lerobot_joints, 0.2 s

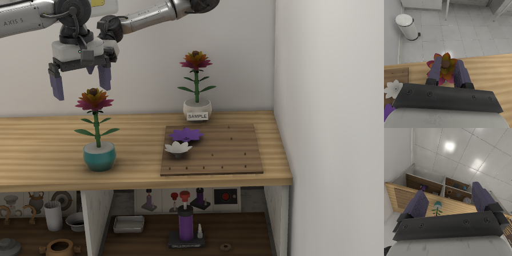R joints 76 35 -76 105 81 -98 68, 505 -139 493, 0 0 -100, 0 -100 0, 94. L joints -37 58 -95 128 -105 -57 -94, -99 133 331, 59 -63 -50, -73 -69 0, 29. Torso joints 594. Base. Camera 1715 -580 927, -80 46 -39, 52 86 -3
{"right_j1.pos": 76.5, "right_j2.pos": 35.4, "right_j3.pos": -76.3, "right_j4.pos": 105.4, "right_j5.pos": 80.8, "right_j6.pos": -98.4, "right_j7.pos": 68.0, "right_grip.pos": 100, "left_j1.pos": -36.9, "left_j2.pos": 58.2, "left_j3.pos": -95.4, "left_j4.pos": 128.2, "left_j5.pos": -105.0, "left_j6.pos": -56.8, "left_j7.pos": -93.9, "left_grip.pos": 31, "t1.pos": 593.5, "forward.pos": 0.0, "left.pos": 0.0, "turn_left.pos": 0.0}

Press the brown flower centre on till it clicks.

{"right_j1.pos": 76.5, "right_j2.pos": 35.4, "right_j3.pos": -76.3, "right_j4.pos": 105.4, "right_j5.pos": 80.8, "right_j6.pos": -98.4, "right_j7.pos": 68.0, "right_grip.pos": 100, "left_j1.pos": -39.7, "left_j2.pos": 61.8, "left_j3.pos": -98.0, "left_j4.pos": 126.6, "left_j5.pos": -112.1, "left_j6.pos": -61.3, "left_j7.pos": -89.2, "left_grip.pos": 31, "t1.pos": 593.4, "forward.pos": 0.0, "left.pos": 0.0, "turn_left.pos": 0.0}
